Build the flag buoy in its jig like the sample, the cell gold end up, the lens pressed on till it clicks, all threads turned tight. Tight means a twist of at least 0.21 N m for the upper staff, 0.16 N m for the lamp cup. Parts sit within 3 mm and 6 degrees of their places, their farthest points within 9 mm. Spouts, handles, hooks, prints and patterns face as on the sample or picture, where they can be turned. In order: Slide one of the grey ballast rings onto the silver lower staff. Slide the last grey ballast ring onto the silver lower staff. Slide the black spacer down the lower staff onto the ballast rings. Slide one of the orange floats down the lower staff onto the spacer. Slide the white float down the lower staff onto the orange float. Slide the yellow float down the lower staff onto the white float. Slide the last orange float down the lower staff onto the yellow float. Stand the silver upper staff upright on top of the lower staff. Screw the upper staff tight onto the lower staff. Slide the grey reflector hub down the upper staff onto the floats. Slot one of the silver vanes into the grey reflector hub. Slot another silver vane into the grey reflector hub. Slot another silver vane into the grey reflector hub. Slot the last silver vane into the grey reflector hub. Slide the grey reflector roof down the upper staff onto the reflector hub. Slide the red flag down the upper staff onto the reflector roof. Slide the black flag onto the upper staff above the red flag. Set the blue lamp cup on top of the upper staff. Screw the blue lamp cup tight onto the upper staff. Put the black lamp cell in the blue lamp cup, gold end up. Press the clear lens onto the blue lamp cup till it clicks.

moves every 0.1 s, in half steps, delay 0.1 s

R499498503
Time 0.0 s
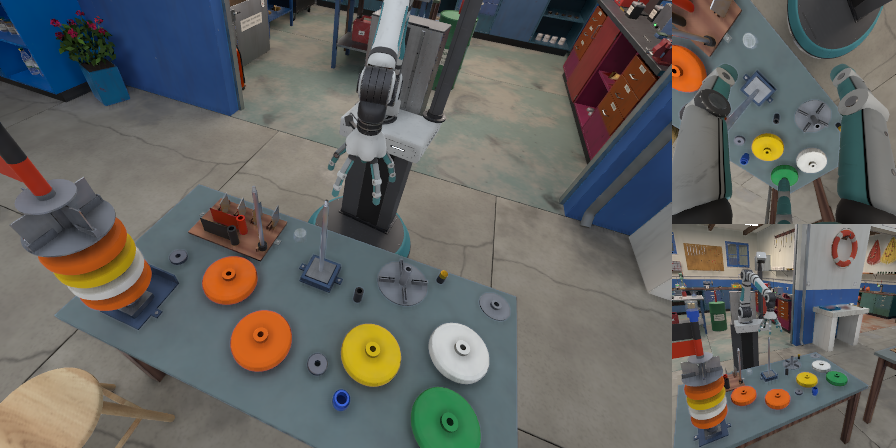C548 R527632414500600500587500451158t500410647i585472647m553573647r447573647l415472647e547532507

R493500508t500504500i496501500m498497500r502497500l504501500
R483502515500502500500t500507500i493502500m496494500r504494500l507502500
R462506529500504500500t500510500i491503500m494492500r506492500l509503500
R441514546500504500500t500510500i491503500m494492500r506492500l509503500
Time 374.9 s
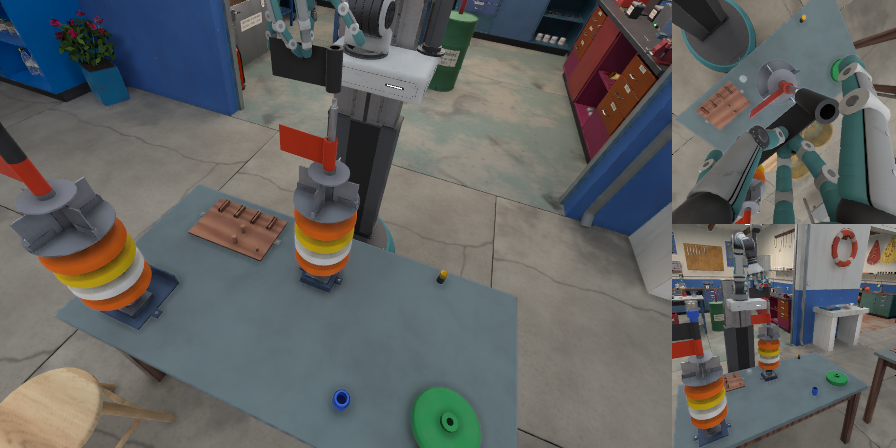C548 R490549403520597487461496408001t500495646i594469643m506508648r494508648l410471645e523470500

R503498503499502498500
Ri498501501
Ri497501501
hold
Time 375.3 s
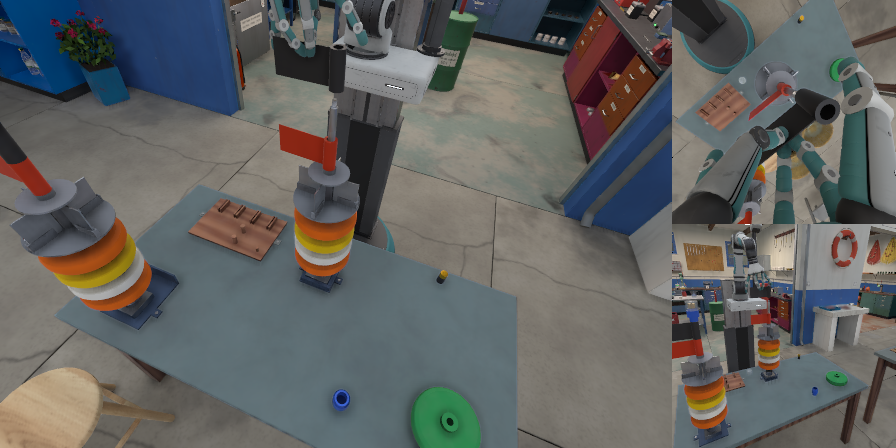C548 R491548403521597487459496409001t500495646i592470644m506508648r494508648l411471645e523470501

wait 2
R497498503
hold
R497498503
hold
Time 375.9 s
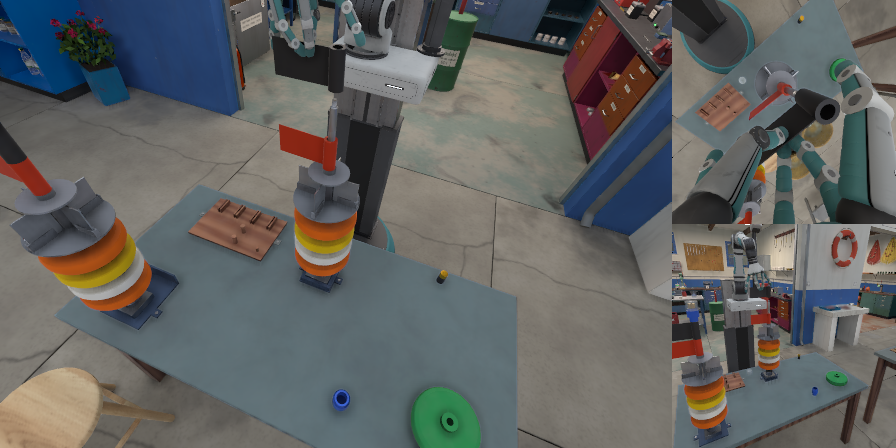C548 R491548403521597487459496409001t500495646i590471645m506508648r494508648l411471645e523470501

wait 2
R500506504499502503500
R500512506500504504500
R502516506500504504500
R500518504500504504500
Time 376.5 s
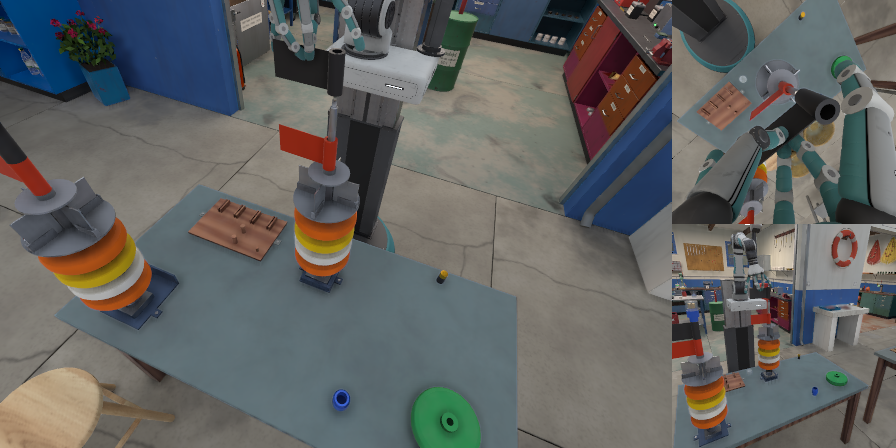C548 R491550403518597487458495409001t500495646i590471645m506508648r494508648l411471645e523470501

R500520504499502503500
R499520503
R499520503
R499522503
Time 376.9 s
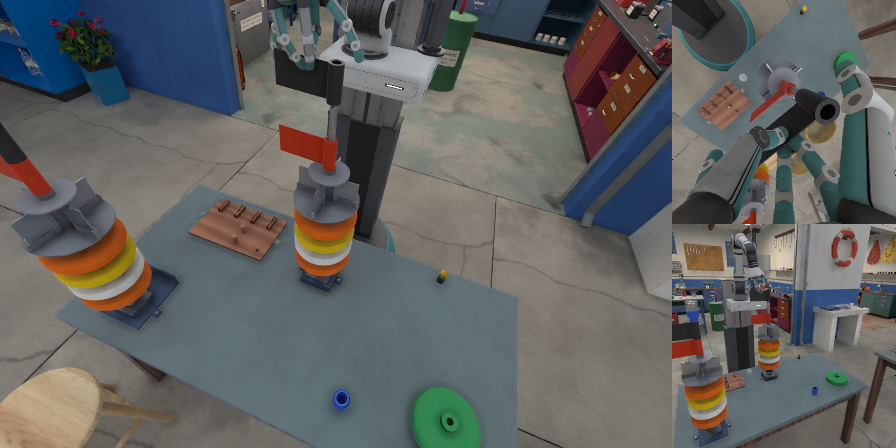C548 R491555403517598486457494410001t500495646i590471645m506508648r494508648l411471645e524470501

R499536503
R499550503
R499562503
R499562503t501509494i499500500m494494496r508492494
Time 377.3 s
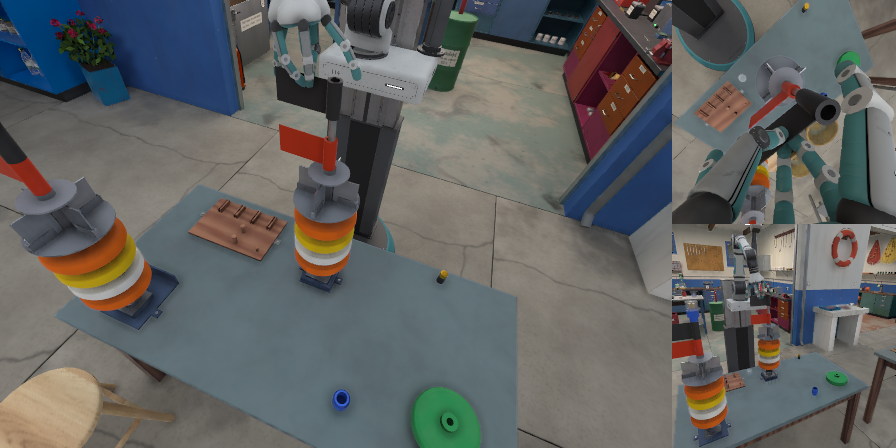C548 R491564403517598486457495410001t500495646i590471645m506508648r494508648l411471645e523470499

R500552504
R500536504
R499520503
R499510503
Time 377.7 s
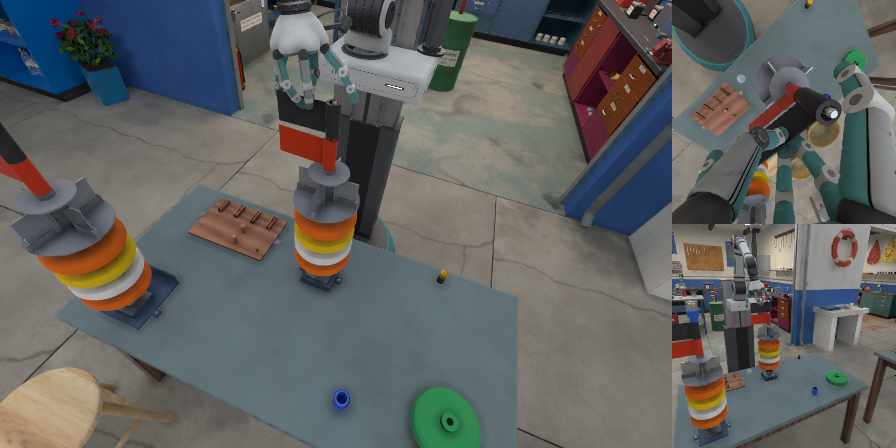C548 R491574403517598486457495410001t500495646i589471645m507508648r494509648l411471645e521471496

hold
R500500504
hold
R499498503
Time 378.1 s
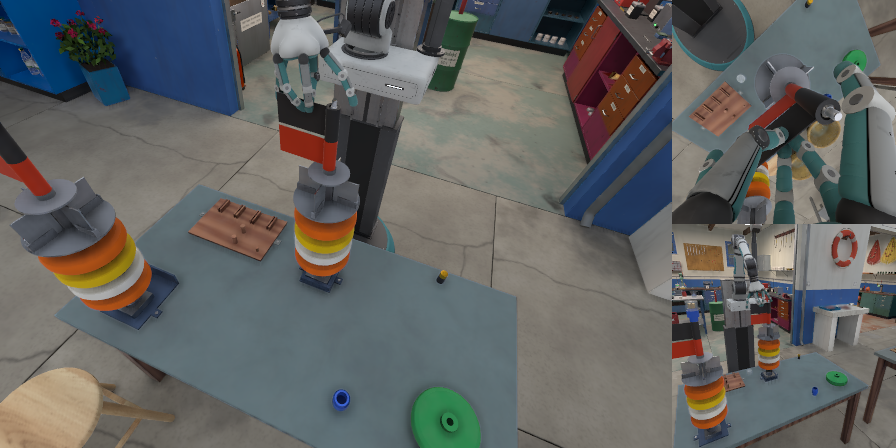C548 R491575403517598486457494410001t500495646i589471645m507508648r494509648l411471645e521471495

hold
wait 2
Rt500504498m497497498r504496497
Rt500499500m500499500r500499500
Rm500501500r500501500
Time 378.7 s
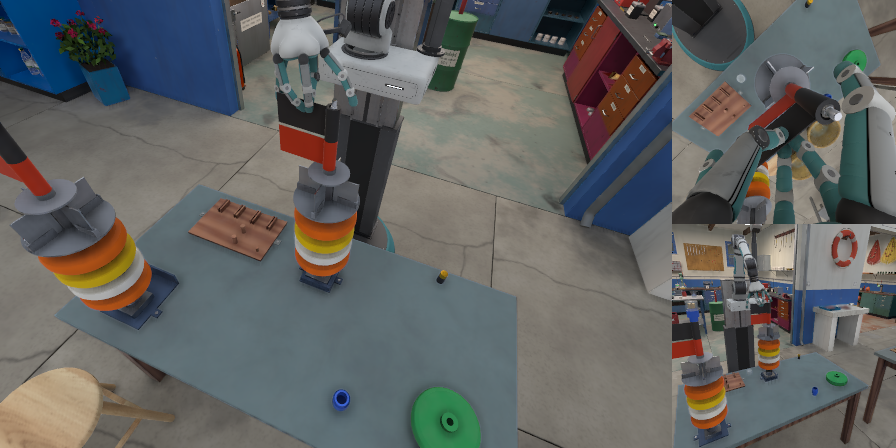C548 R491575403517598486457494410002t500495646i589471645m507509649r494509648l411471645e521471495

Rm500501500r500501500
R499488503t500500499m500501499r500501499
R497474503t500499499i502499499m501501499r500501499l498500499
R492458508t500494500i504499498m502503499r498503499l496499498
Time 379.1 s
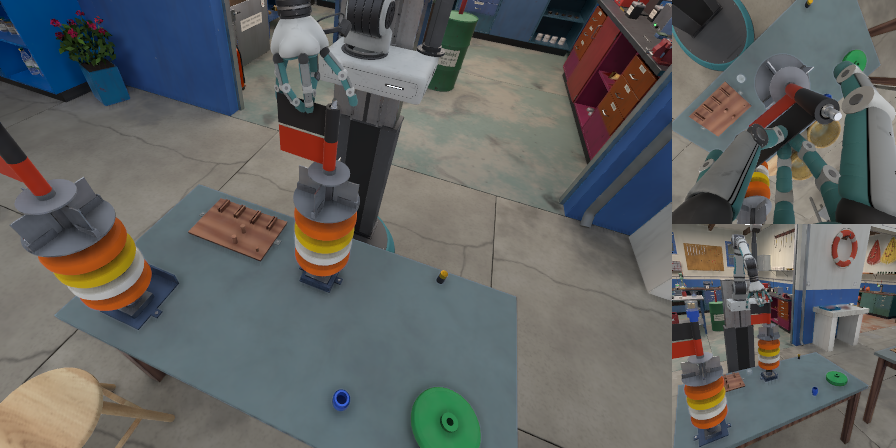C548 R491575403517598486457494410005t500493646i589471645m508510649r493510648l411471645e521471495

R485450511t500490500i514496493m503505499r496505499l488496493
R476460514t500492501i514495492m502504499r497503500l487496492
R470476517i516495489l487496492
R473490513i511496491m500501500l490497493
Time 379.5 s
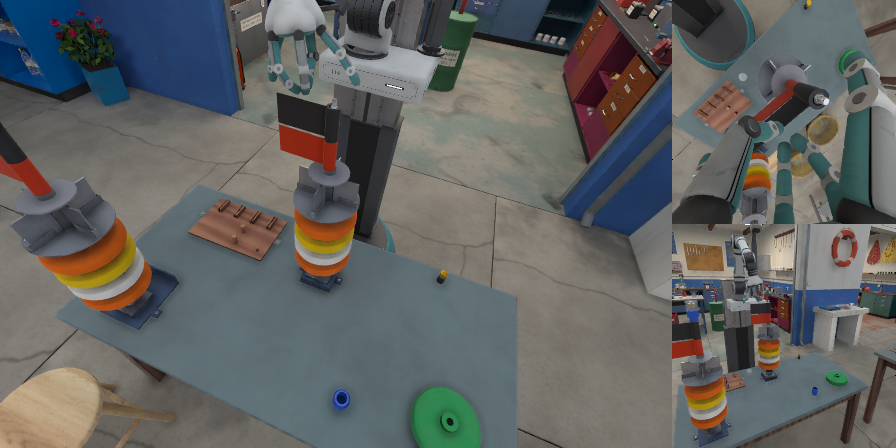C548 R488566405517598486457494410017t500485646i600468639m510513647r490514647l401468640e522470499

R482494510i508497493l492497494
Rr500500499l493498494
R497498503i503499498m500499500l495498496
hold
